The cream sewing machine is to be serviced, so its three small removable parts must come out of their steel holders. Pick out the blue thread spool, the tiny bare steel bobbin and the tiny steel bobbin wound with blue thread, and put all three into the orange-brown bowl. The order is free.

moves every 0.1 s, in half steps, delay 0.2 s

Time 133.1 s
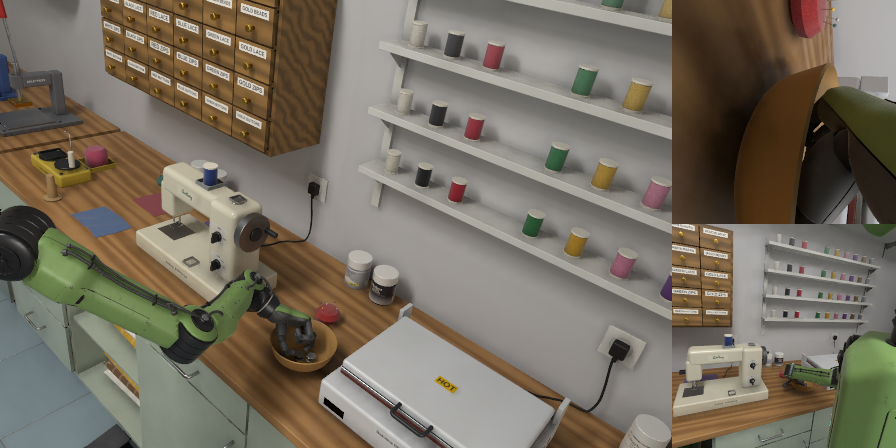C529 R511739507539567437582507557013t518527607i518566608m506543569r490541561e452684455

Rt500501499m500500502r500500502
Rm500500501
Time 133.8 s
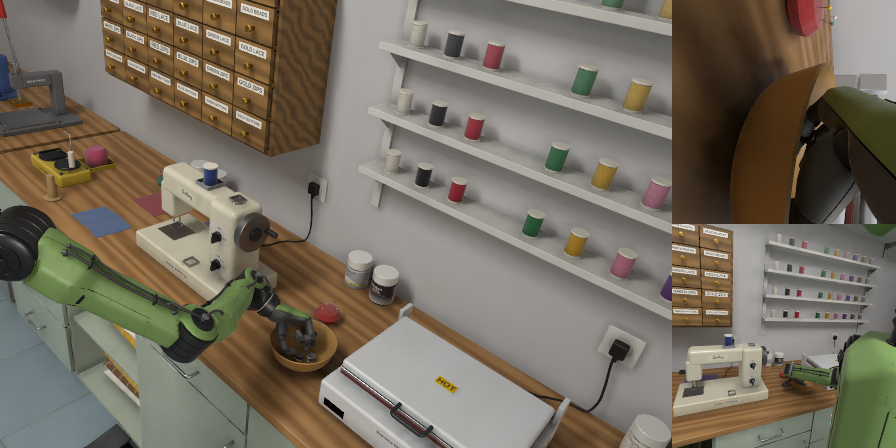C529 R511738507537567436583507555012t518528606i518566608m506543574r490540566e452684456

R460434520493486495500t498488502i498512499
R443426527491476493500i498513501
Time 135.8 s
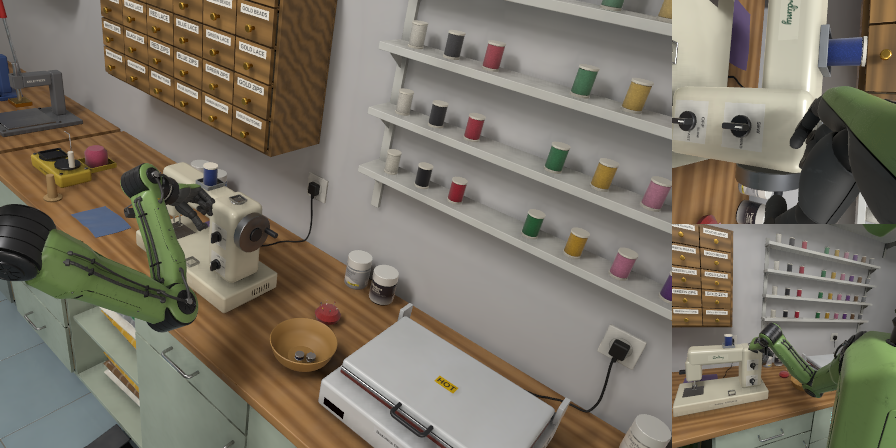C529 R444673551574567501497501600033t516514608i516580609m506543574r490540566e437690481

R467446580504476501500
R470446583504478499500
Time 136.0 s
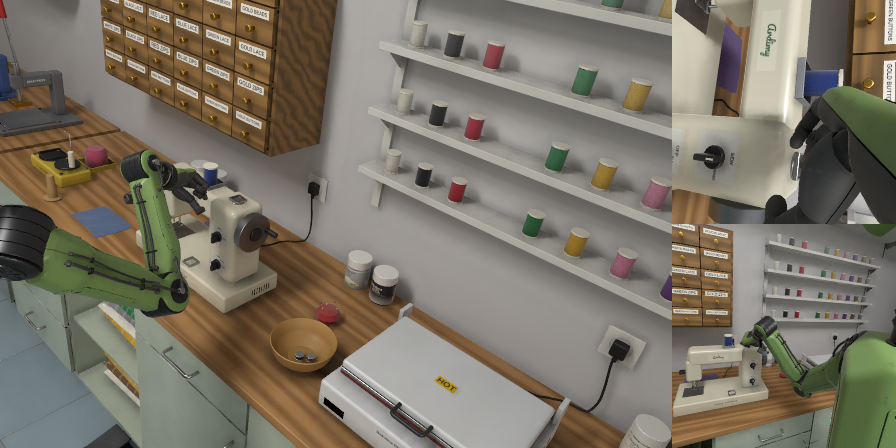C529 R440667560573568509488500599033t516514608i516580609m506543574r490540566e431689490

R470448585504478499500
R472452585502480500500
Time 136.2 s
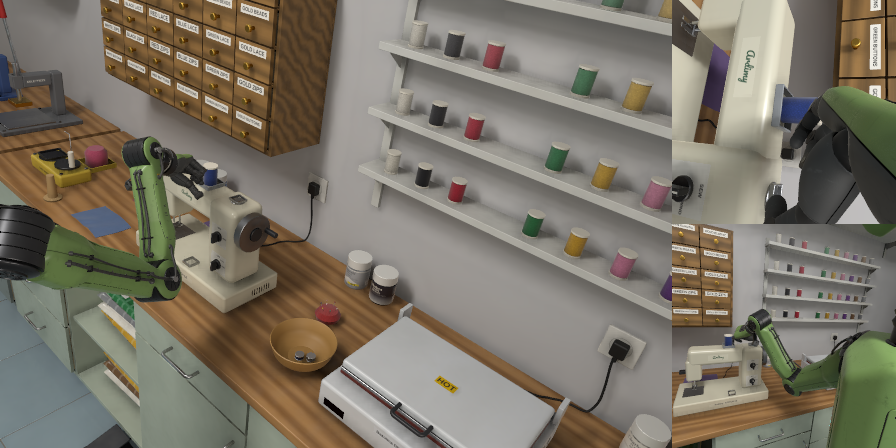C529 R436661569572568516480499598033t516514608i516580609m506543574r490540566e425686498

R477458578502482498500
R482464571502484498500
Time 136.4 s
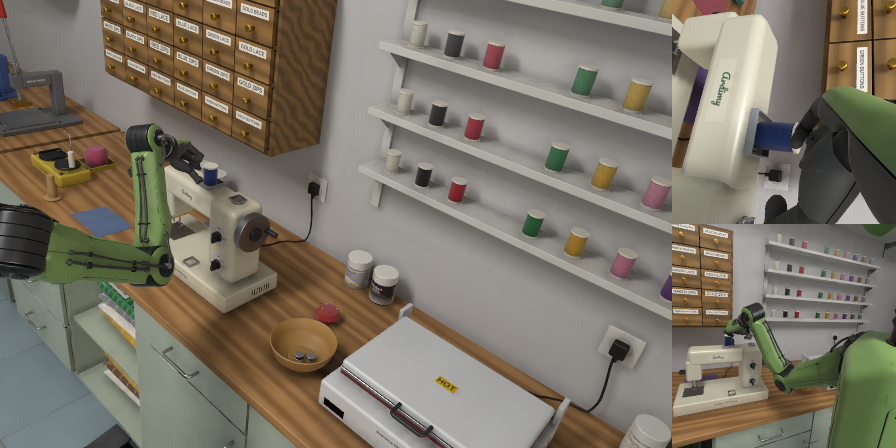C529 R433656579570568522472498596033t516514608i516580609m506543574r490540566e419682505

R494480553499488496500
R503494536497492496500
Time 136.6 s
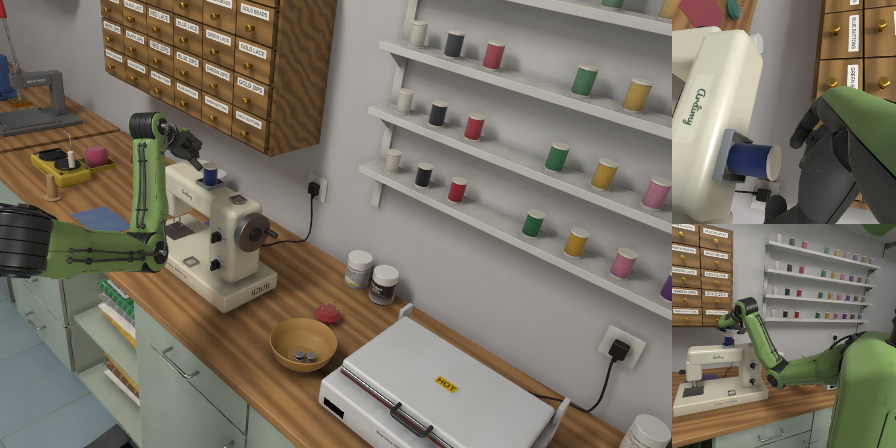C529 R431651587569567527466498594033t516514608i516580609m506543574r490540566e414677511

R503502518
R501500506
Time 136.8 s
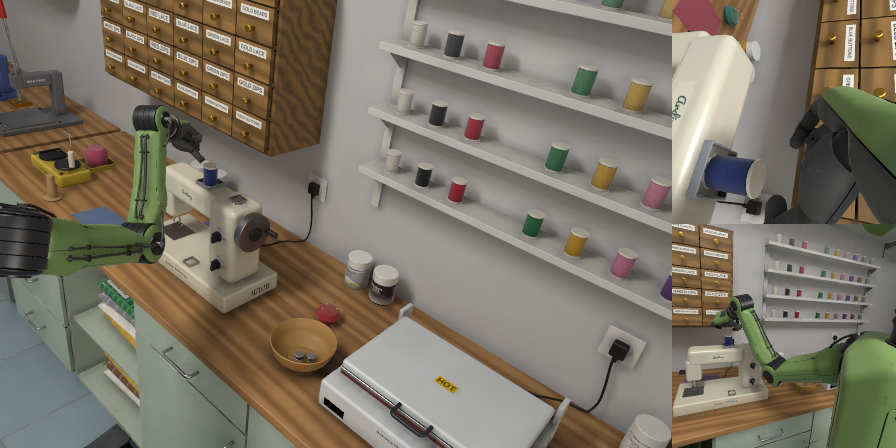C529 R431649593569566529462500593033t516514608i516580609m506543574r490540566e412674515

hold
hold
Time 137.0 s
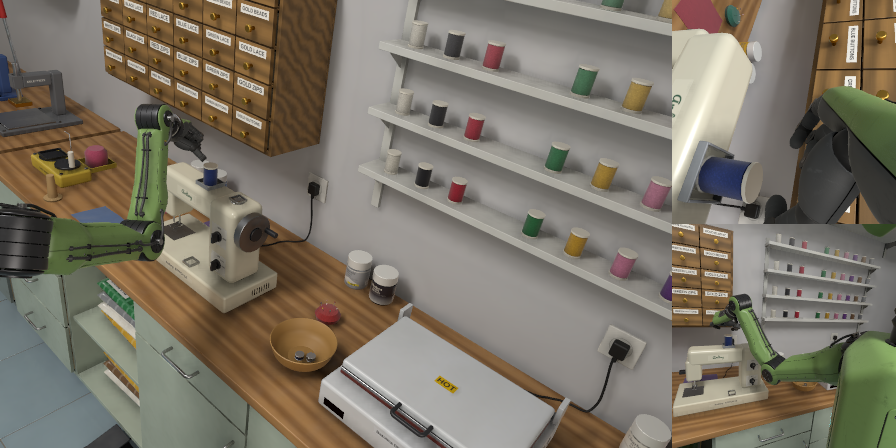C529 R431650594569566529462500592033t516514608i516580609m506543574r490540566e411672516

R513512504500502500500
R526524510500504500500
R532532511500506500500
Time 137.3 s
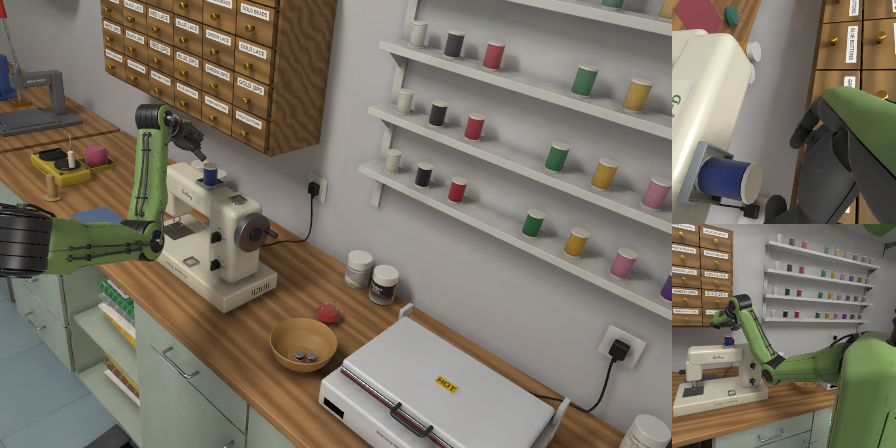C529 R431650594569566529462500592033t516514608i516580609m506543574r490540566e411673516

R530534510500506500500
R519532507
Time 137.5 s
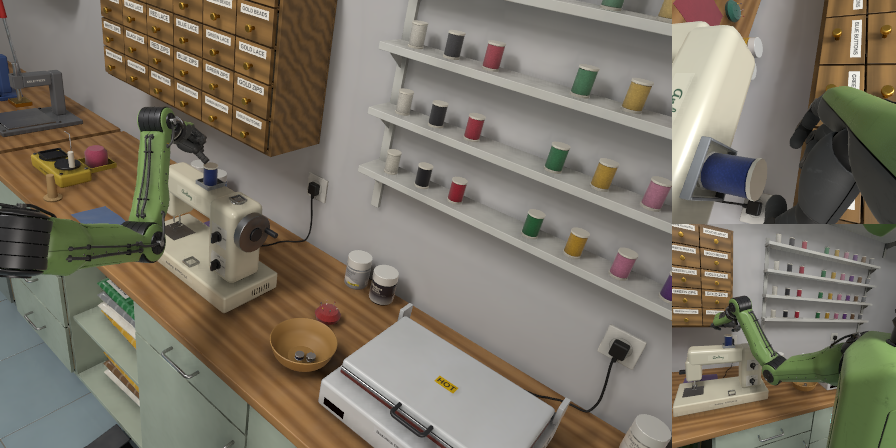C529 R434652595570566528463500593033t516514608i516580609m506543574r490540566e413673515

R507526503
R500518500
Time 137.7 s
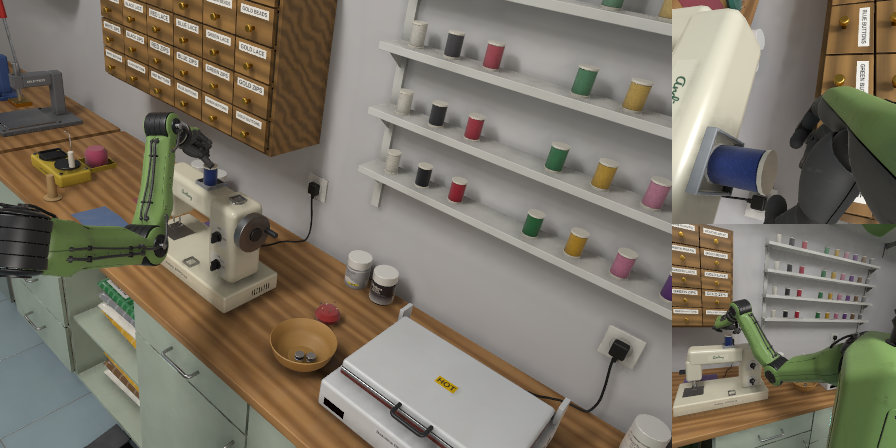C529 R437656596571566526465500594033t516514608i516580609m506543574r490540566e414674513

R500512500
R502506500
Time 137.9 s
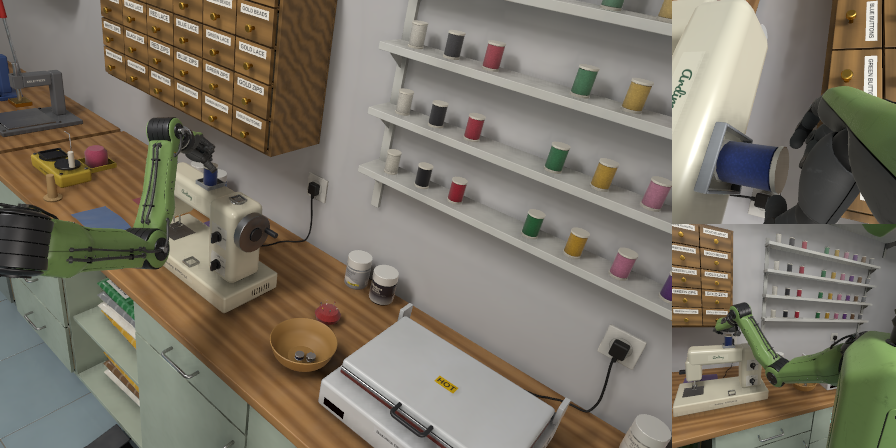C529 R438659597571566525466500594033t516514608i516580609m506543574r490540566e415676512

R500502500500500500500
hold
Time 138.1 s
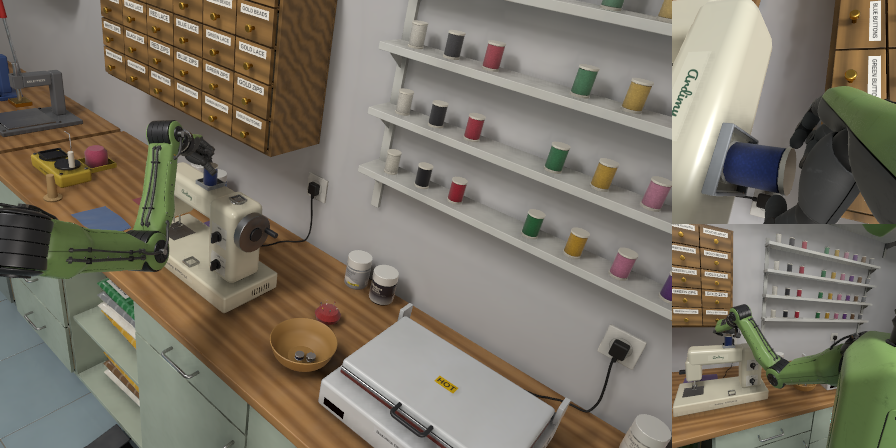C529 R438660597571566526466500594033t516514608i516580609m506543574r490540566e415677512

R498500500t500504498i500496499
Rt501505498i501495499
R500500500
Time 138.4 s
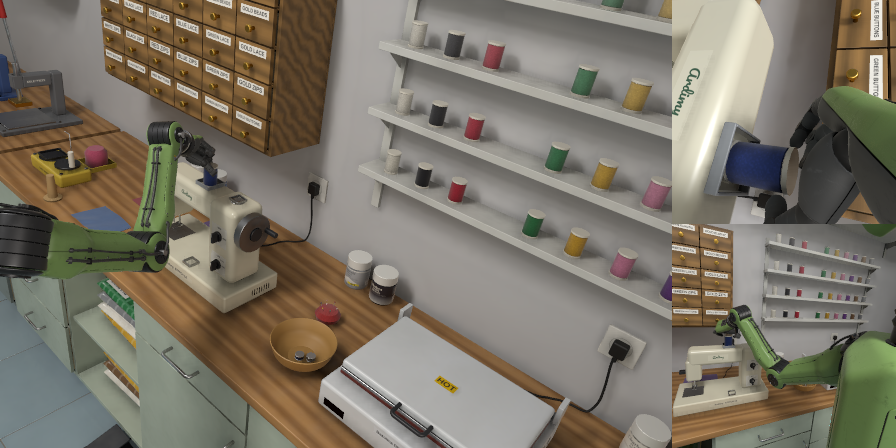C529 R439661597571566525466500594033t516514608i516580609m506543574r490540566e415677511

Rt501505499i501496499
Rt500504500i500495500
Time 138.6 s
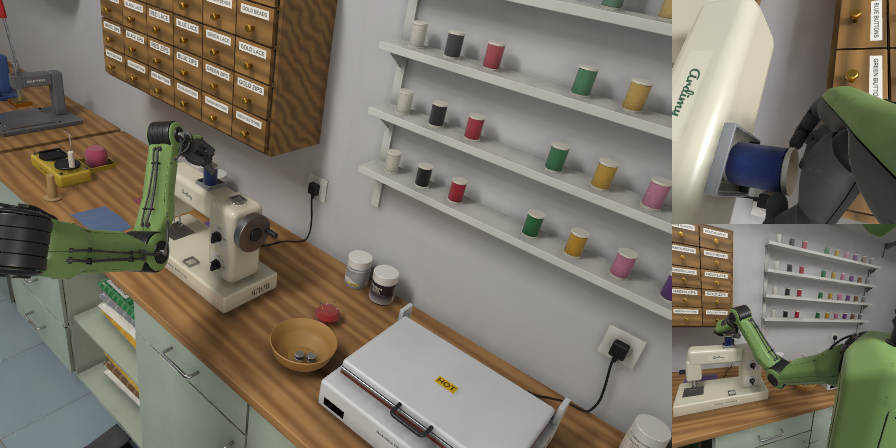C529 R438661597571566526466500594028t516517607i516577608m506543574r490540566e415677511

Ri500495500
Rt500498500i500499500
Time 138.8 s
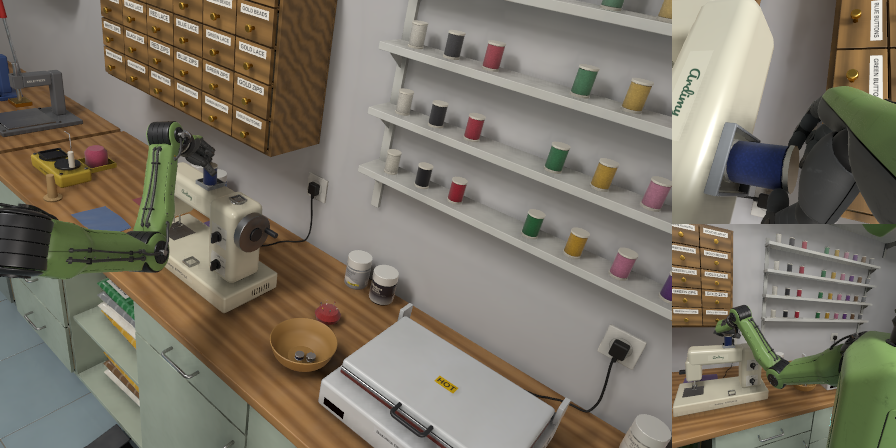C529 R438661597571566526466500594025t517519607i517574608m506543574r490540566e415677511

Rt500500499i501498498m500500499r500500499
Rt500503499i501497498m500500497r500500497
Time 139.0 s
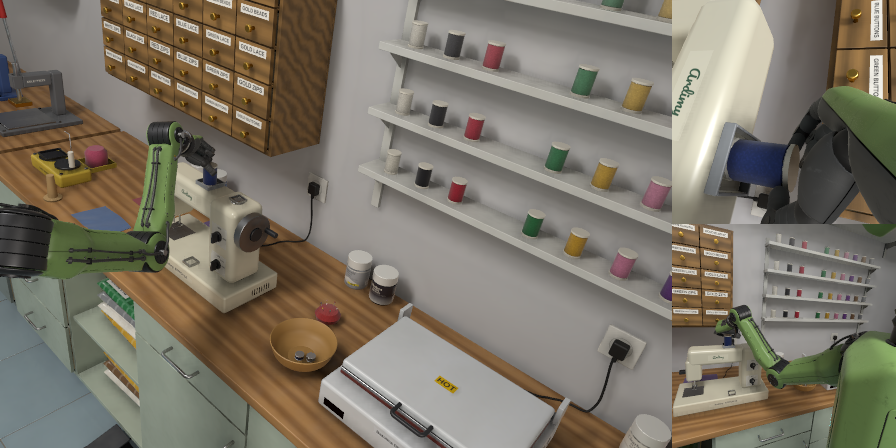C529 R438661597571566525466500594022t517521607i517572608m506543574r490540566e415677511

hold
Rt500505499i500497500m500500497r500500497
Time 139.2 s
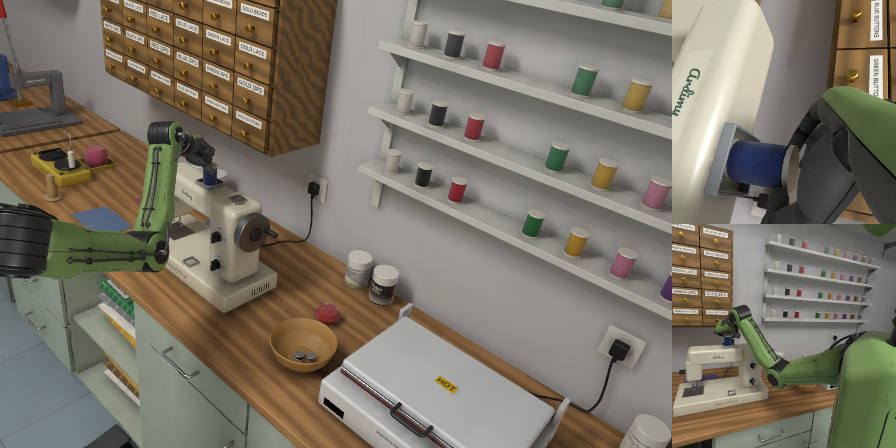C529 R438661597571566525466500594024t517519607i517572608m506543574r490540566e415677511

Ri500496500m500500497r500500497
Rm500500497
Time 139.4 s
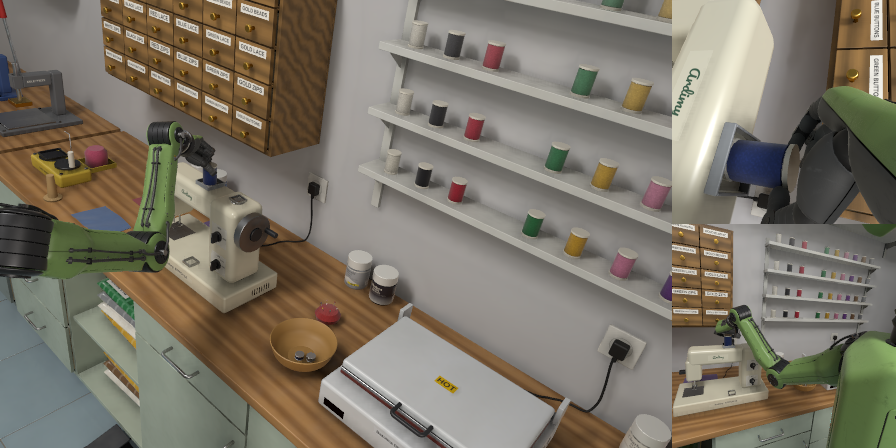C529 R439661597571566525466500594022t516521606i517571607m506543571r490540563e415677511

R500498500m500500497r500500497
R500490500m500500497r500501497
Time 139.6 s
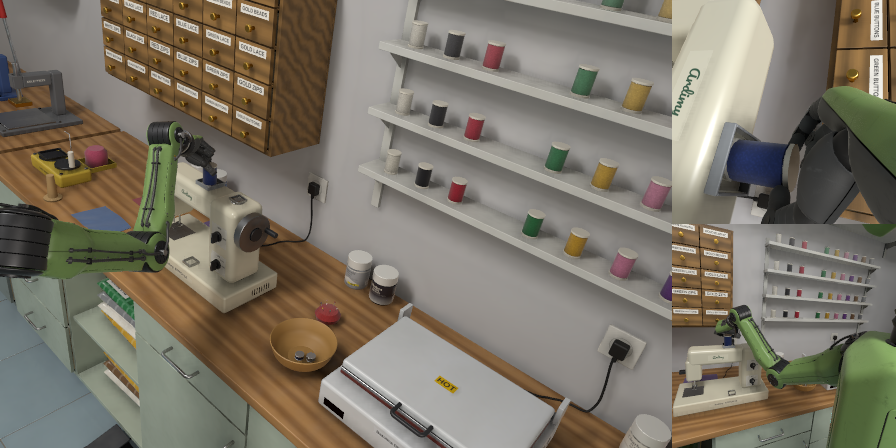C529 R439661597571566525466500594021t516521606i517571608m506544570r490540562e415677511

R500480498
R499468494
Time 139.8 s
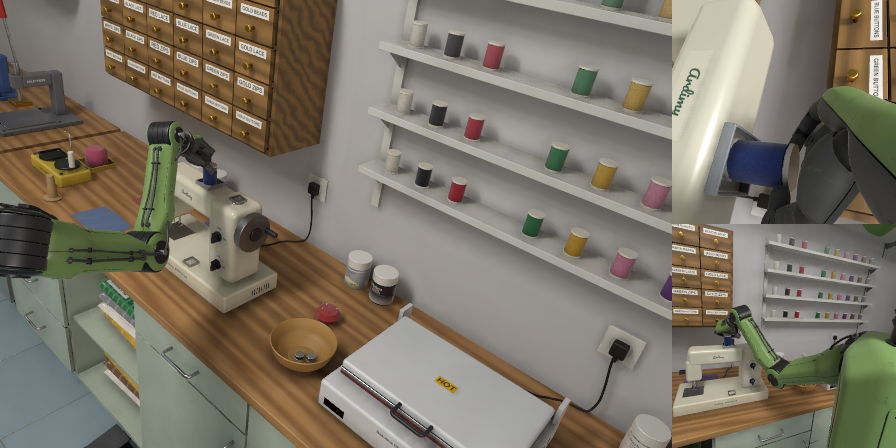C529 R439661597571566525466500594021t516522606i517571608m506544568r490540560e415677511

R500458484502502500500m500501498r500501499
R500460456502506500500
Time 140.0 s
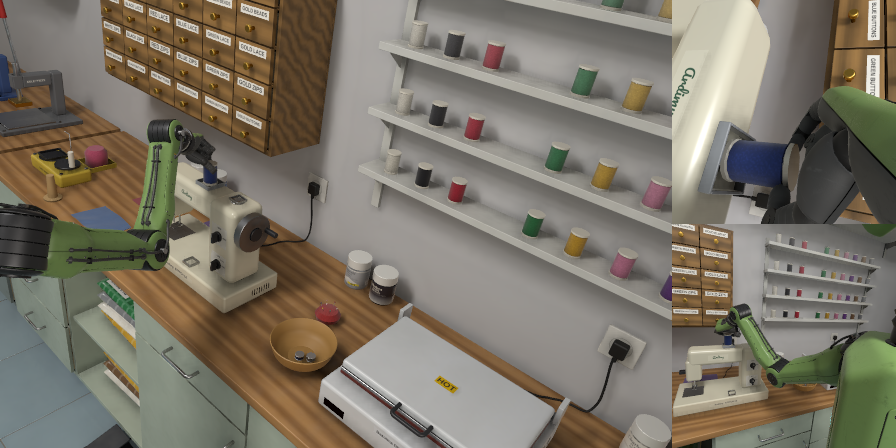C529 R439659597571566525466500594021t516522606i517571608m506544566r490541558e415676512

R502468429502510502500
R505488412500514500500
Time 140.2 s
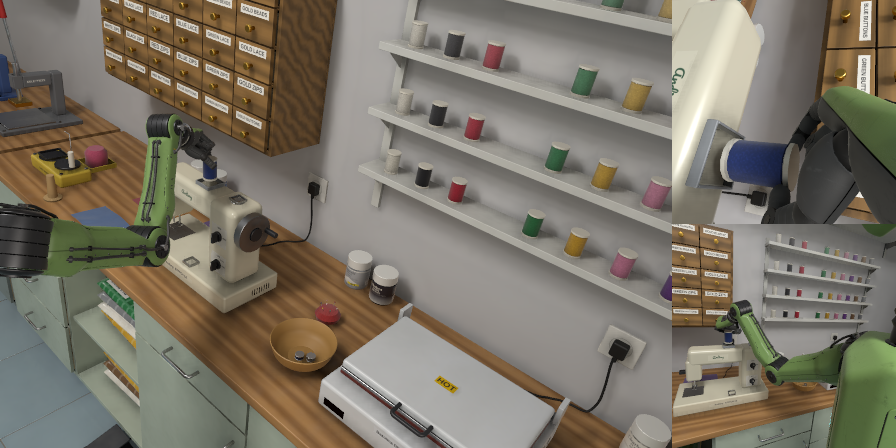C529 R439654595571565525467500594021t516522606i517571608m506544566r490541558e415674513

R508508404500516500500
R512526403500518500500
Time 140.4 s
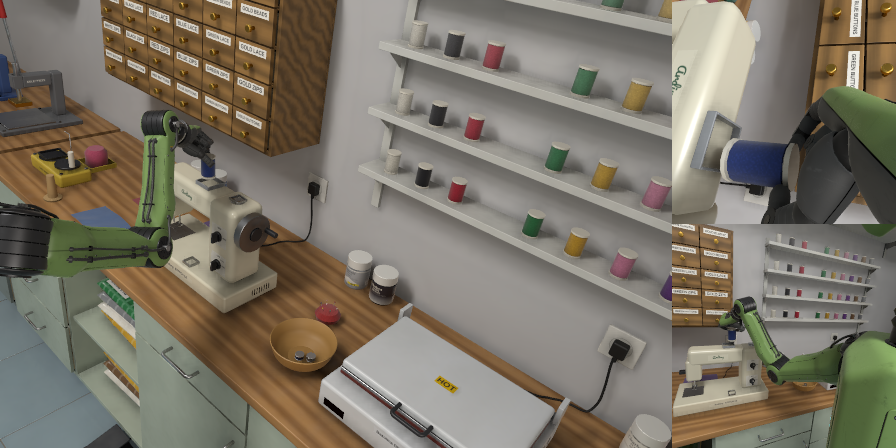C529 R438651588572565524470499595021t517522606i517571608m506545564r490542557e417675512

R517538407500520500500
R519548412498522498500
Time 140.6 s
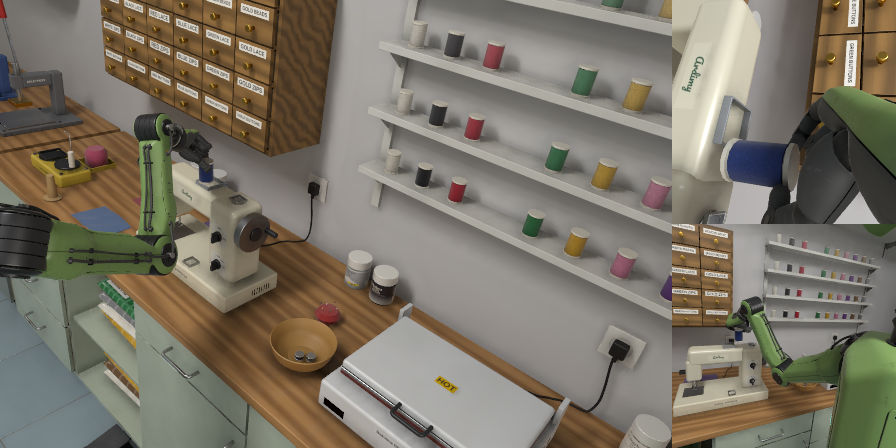C529 R439651578573565520475498597021t517522606i517571608m506545564r490542557e421678508

R524556418498522498500
R527562423500524500500
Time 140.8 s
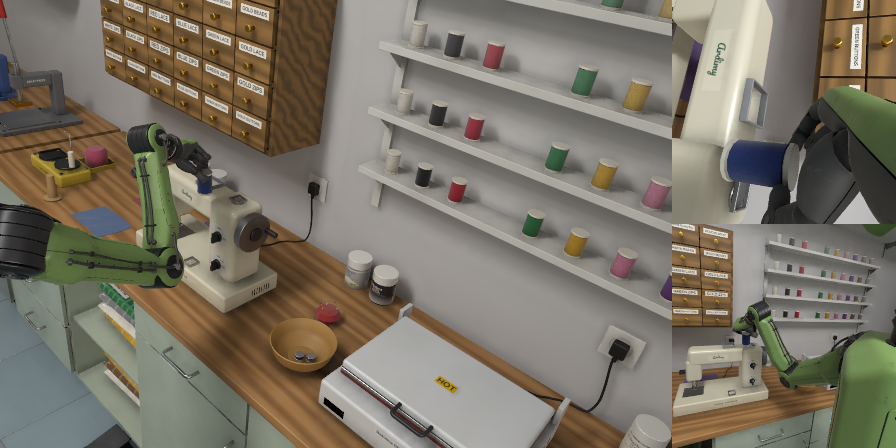C529 R441655568575565515482498598021t517522606i517571608m506545564r490542557e426682501

R530564427500524500500
R535564432498524498500
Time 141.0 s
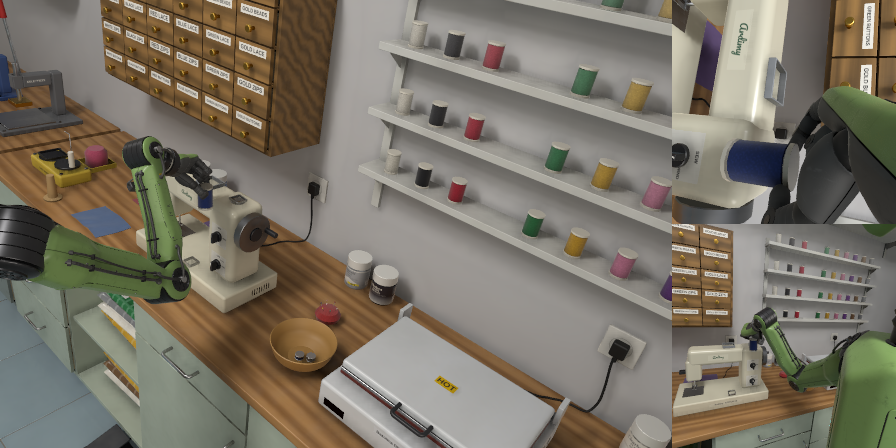C529 R443661558576565509490498599021t517522606i517571608m506545564r490542557e432685493

R541564435498526500500
R546564439498530500500
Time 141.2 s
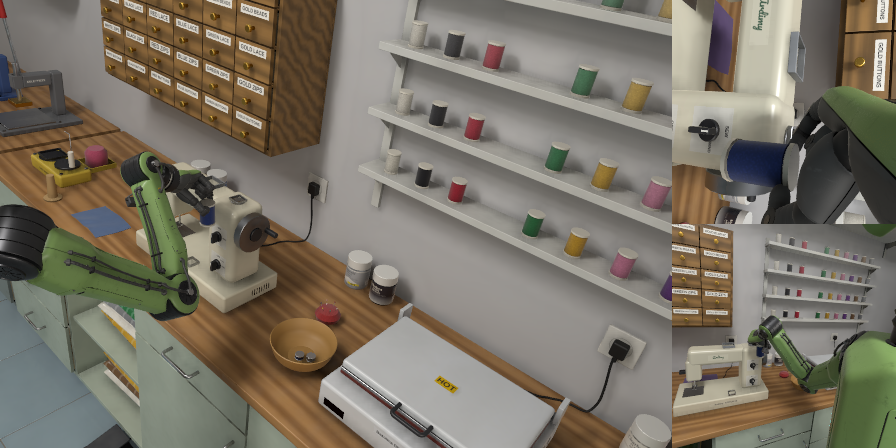C529 R446668550576564502499498600021t517522606i517571608m506545564r490542557e439687483

R550564444496532501500
R557558449496534501500
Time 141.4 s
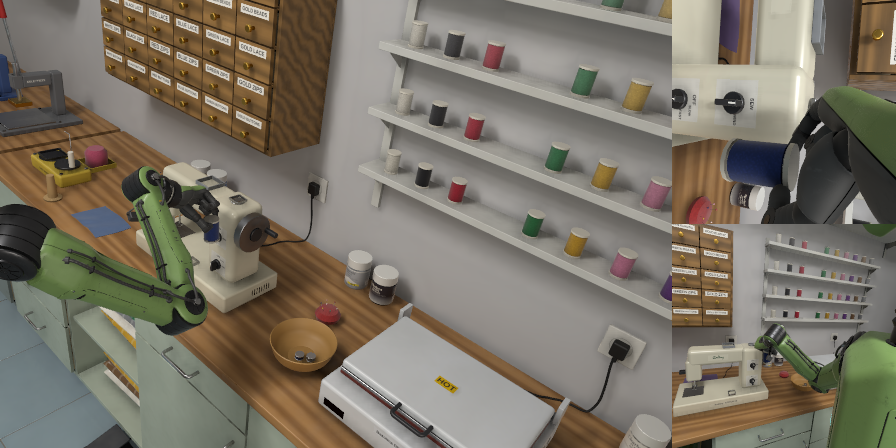C529 R451675543577564494509499600021t517522606i517571608m506545564r490542557e445686474

R562552456498536500500
R565546464500538500500
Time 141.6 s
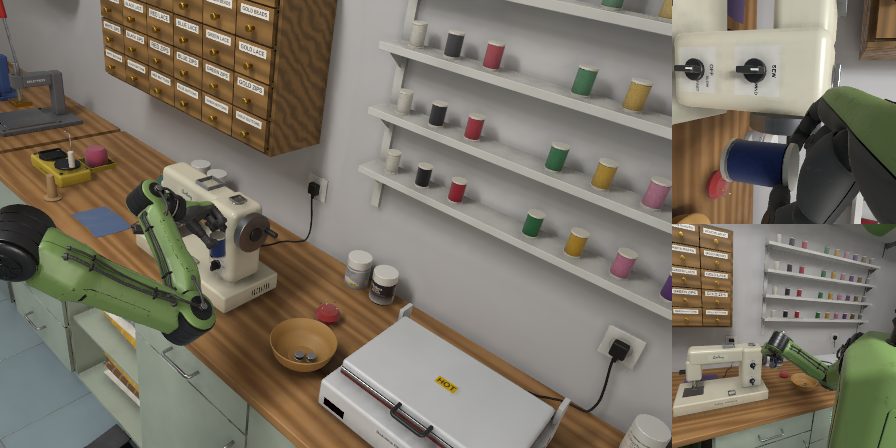C529 R456682536575564485520500598021t517522606i517571608m506545564r490542557e450684466

R568540470500536498500
R573536475500536498500
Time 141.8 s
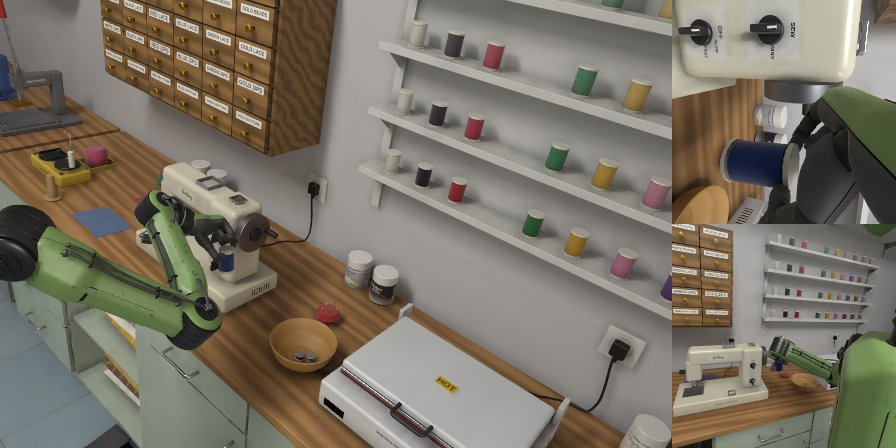C529 R463688531573564474534500594021t517522606i517571608m506545564r490542557e454680460

R578534480500536498500
R582532482500536500500
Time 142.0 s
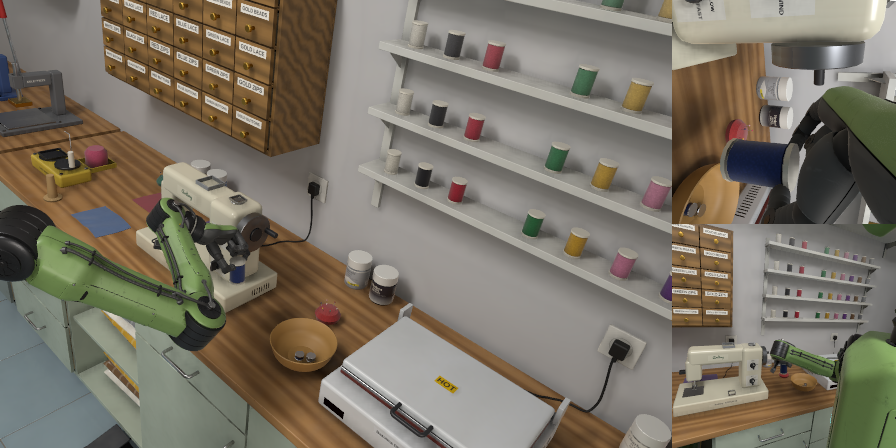C529 R470693527569563464546500589021t517522606i517572608m506545564r490542557e456678458

R584530482502536500500
R584530482504536499500
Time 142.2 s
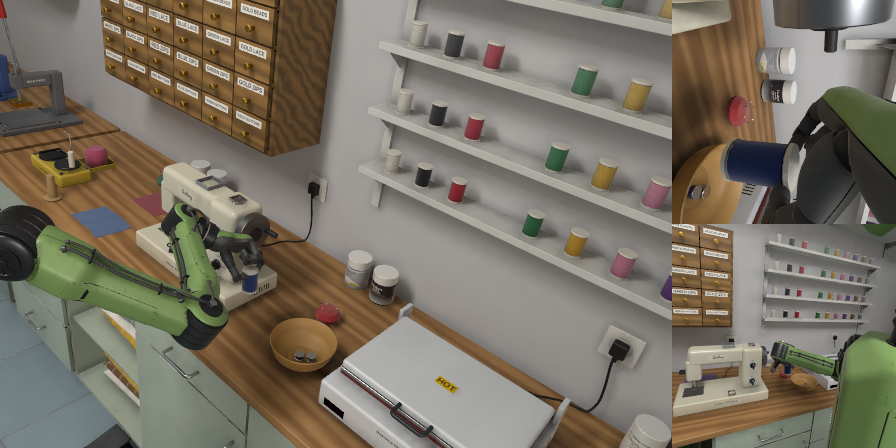C529 R479696524563563455558500581021t517522606i517572608m506545564r490542557e457676457

R586530479504536501500
R584532478505536503500
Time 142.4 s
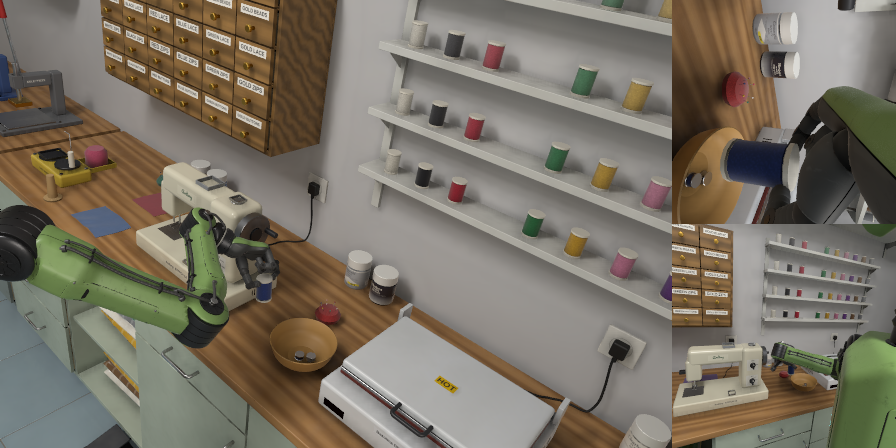C529 R488700522556563446569500572021t517522606i517572608m506545564r490542557e457676458

R580536478507534503500
R568540478509530505500
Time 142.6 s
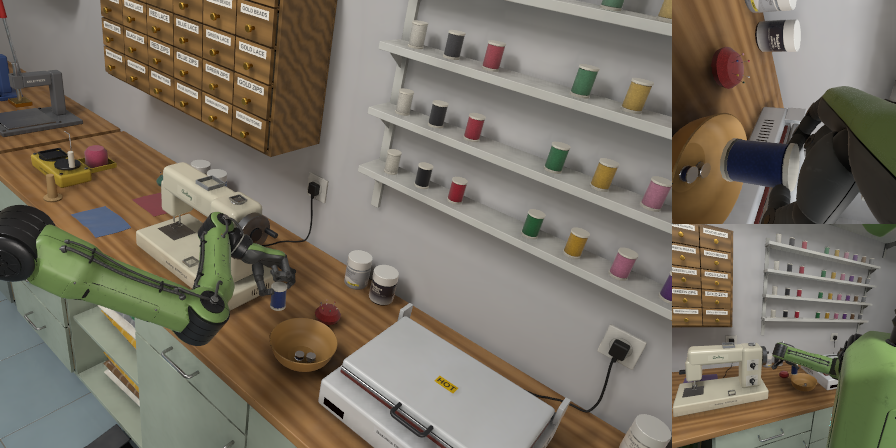C529 R497703519548564440579499562021t517522606i517572608m506545564r490542557e457675459

R552542480509526505500
R532534487509518505500
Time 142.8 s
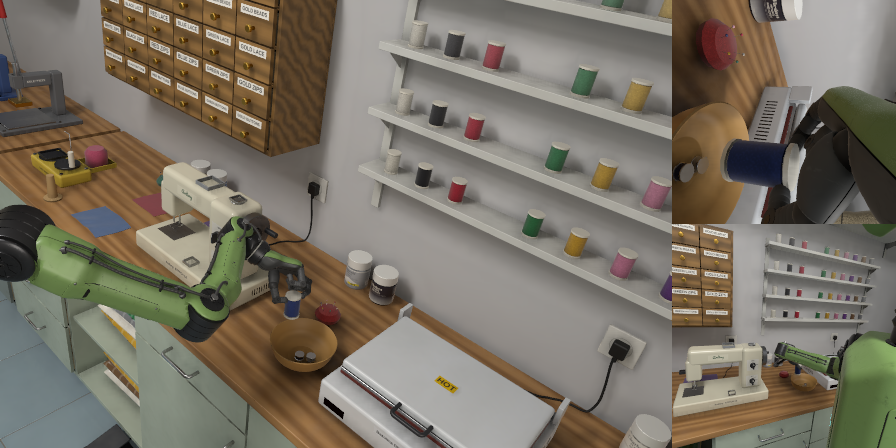C529 R506707516538566435586499550021t517522606i517572608m506545564r490542557e456675462

R519526493507512503500
R508514497504506501500
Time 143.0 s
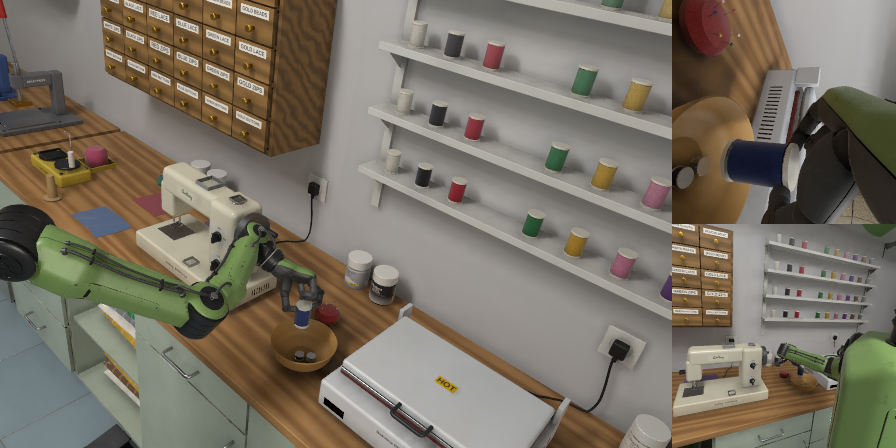C529 R511712514530569434591500541021t517522606i517572608m506545564r490542557e456676464

hold
hold
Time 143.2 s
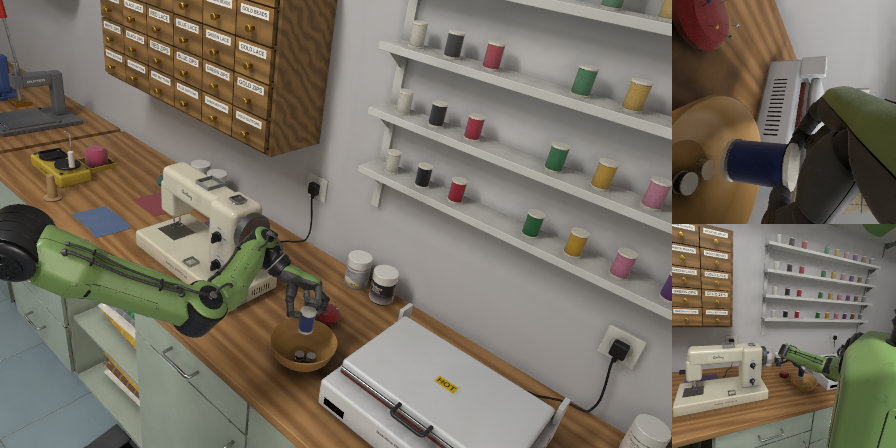C529 R514715513525571434593500536021t517522606i517572608m506545564r490542557e455676466

hold
hold
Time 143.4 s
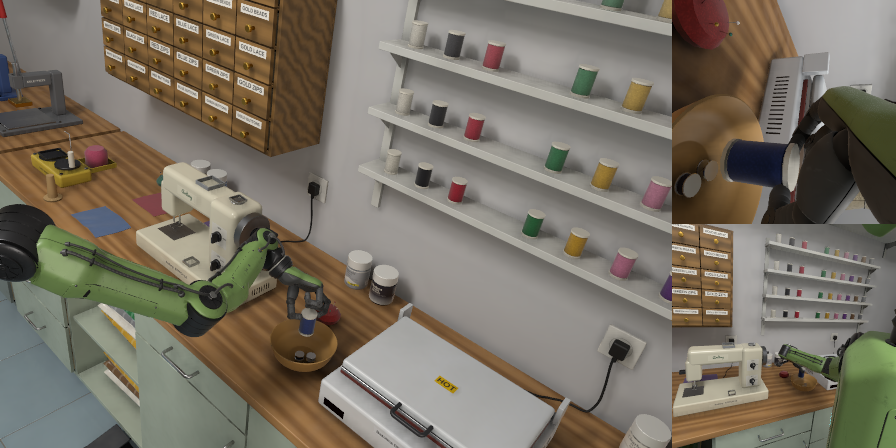C529 R514716513525571434594500535021t517522606i517572608m506545564r490542557e455677466

R500508502500494498500
R498518502499488496500
R498522500499482494500
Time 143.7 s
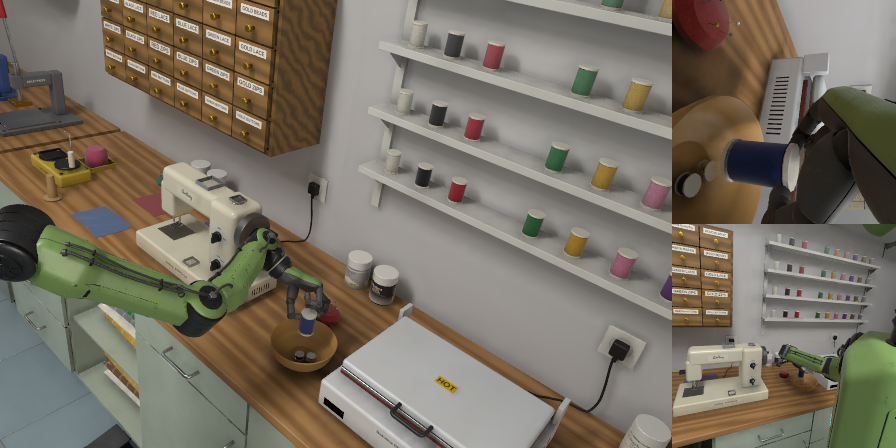C529 R514716513525571434594500535021t517522606i517572608m506545564r490542557e455677466

R498522500499476494500
R498522502499472492500t501503500i501495498
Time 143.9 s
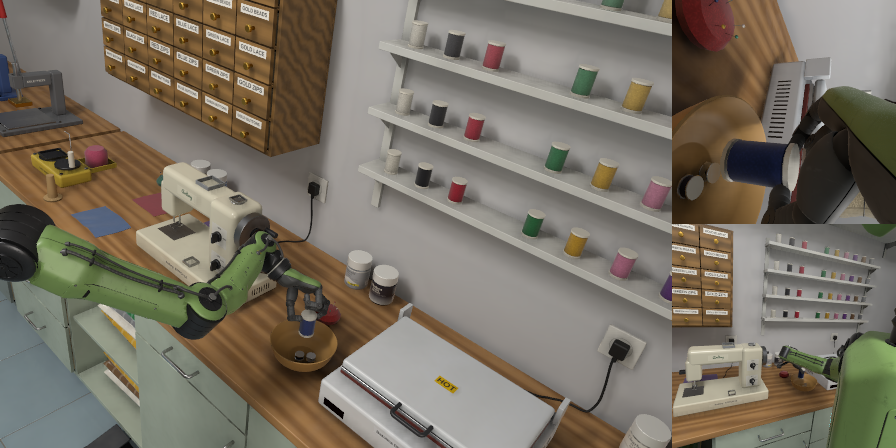C529 R514718513529571435592499539021t517522606i517572608m506545564r490542557e455677464

R498524502501470492500
R498528502501470494500
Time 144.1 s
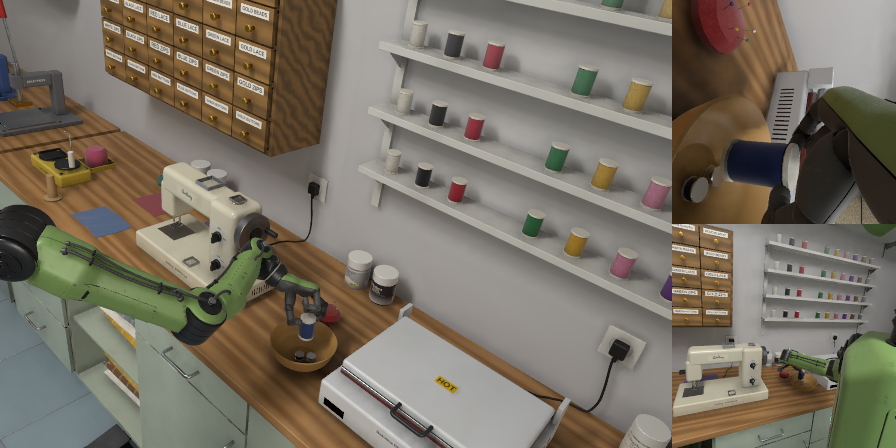C529 R514720513536569438588497547021t517522606i517572608m506545564r490542557e455678460

R498532502500470498500
R498530502500474500500
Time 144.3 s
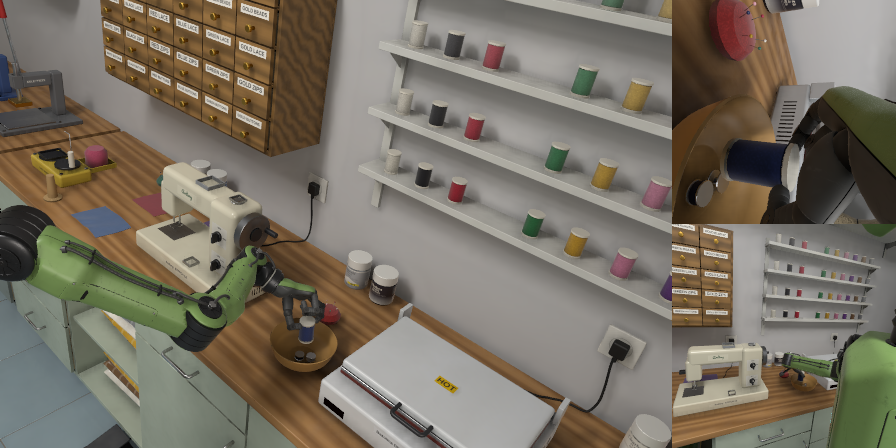C529 R514723513545568442582494557022t517522607i517571608m506545564r490542557e457677456

R498524502500478500500
R498516502500484500500
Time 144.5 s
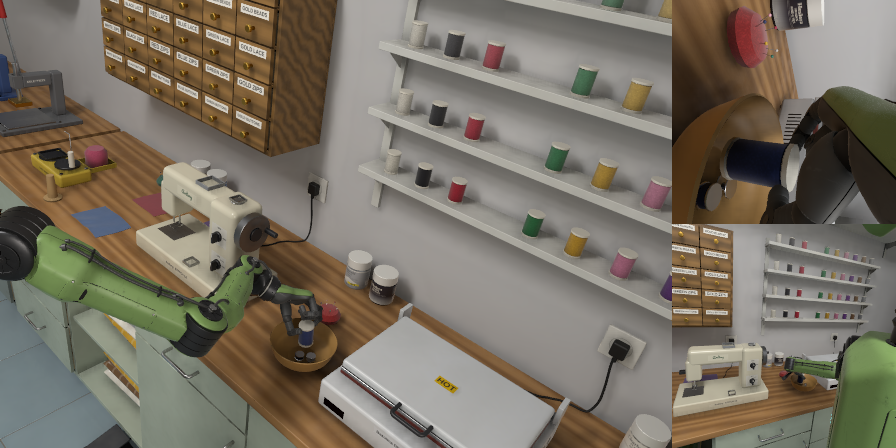C529 R514726514552567448575493566022t517521607i517571607m506545564r490542557e457677452

R498510500500490500500t500503499i500497499
Rt500501500i500499500
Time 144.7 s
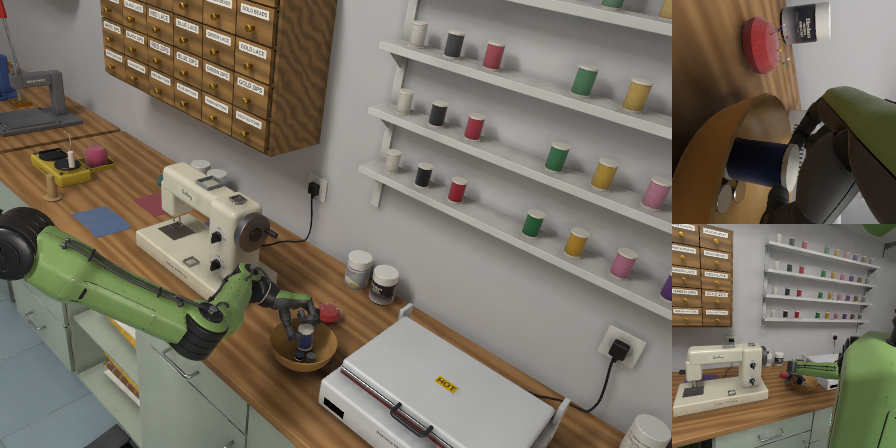C529 R515729514557567452569493572022t517521607i517571607m506545564r490542557e458676449

R500502500t500499500i500501500
Rt500497500i500502500
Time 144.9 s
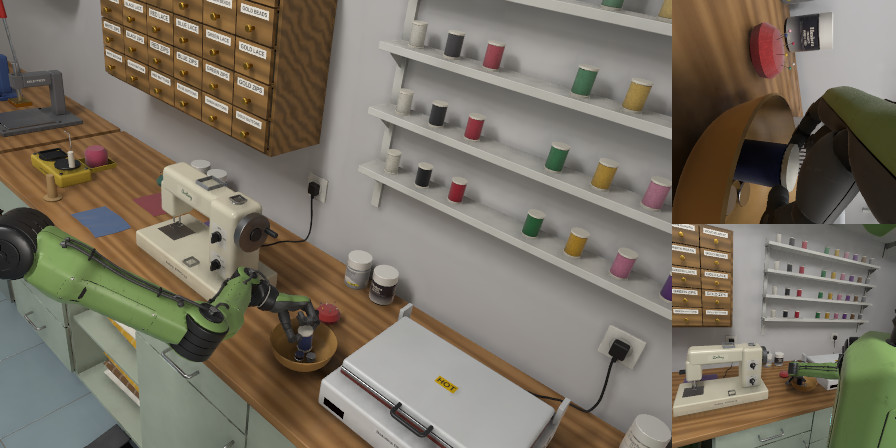C529 R514730514559567455566493575022t517521607i517571607m506545564r490542557e458675448

Rt499496500i500503500
Rt498496501i500504500
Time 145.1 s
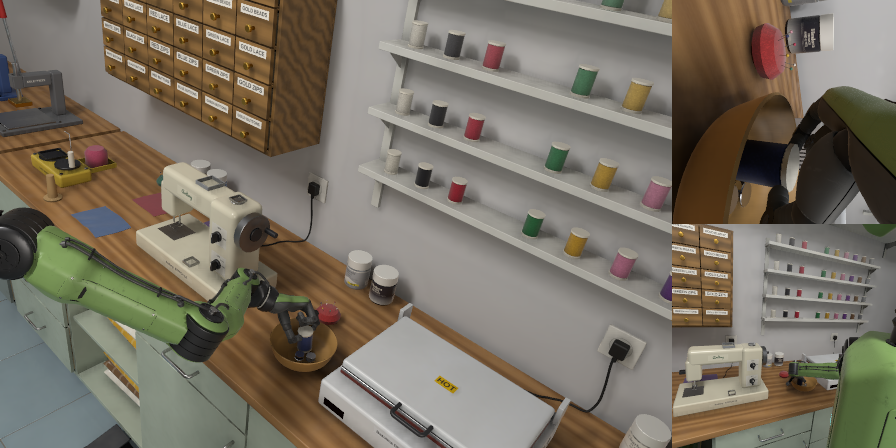C529 R515730514559567455566493575022t517521607i517572608m506545564r490542557e458675448

Rt499496501i499505500m500499504r500499504
Rm500499507r500499505
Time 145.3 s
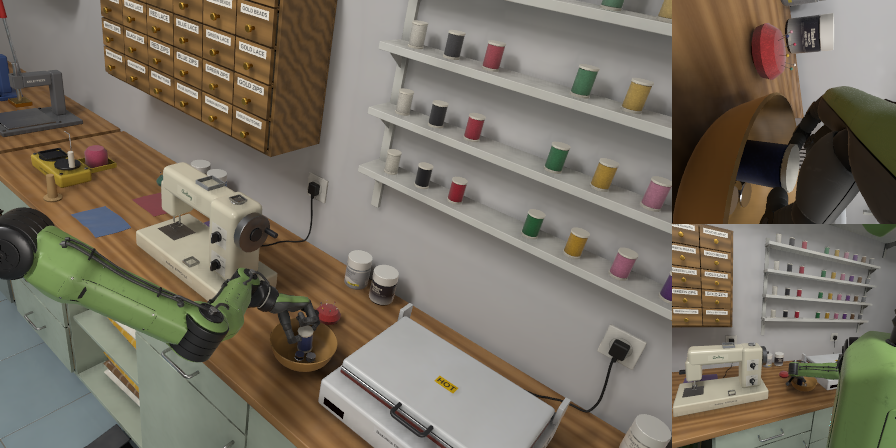C529 R515730514559567455566493575025t517519607i517573608m506545564r490542557e458675448

Rt500499500m500499507r500498506
Rm500500506r500499505
